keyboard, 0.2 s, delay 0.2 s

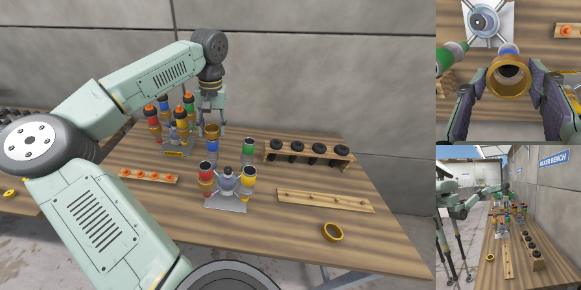R -19 335 448, 1 100 0, -99 1 13, 54. Base. Head 8 42. Camera 593, 0 67 74, 100 0 0

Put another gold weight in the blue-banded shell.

> d1 f9 x9
